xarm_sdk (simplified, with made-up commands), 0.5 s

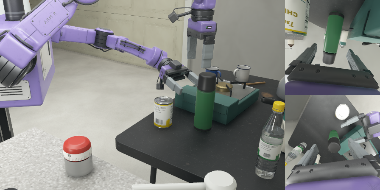R 623 -182 863, 0 -1 -100, -12 99 -1, 94. L 628 -105 739, 42 -86 -28, 90 44 -1, 94. Camera 312 -1014 1118, 14 91 -40, 99 -15 0
right.set_servo_cartesian([622.5, -181.9, 863.0, -179.6, -0.1, -173.1])
right.set_gripper_position(850)
left.set_servo_cartesian([628.2, -105.3, 738.7, -178.4, 73.7, 117.6])
left.set_gripper_position(850)

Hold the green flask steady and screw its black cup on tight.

finish()
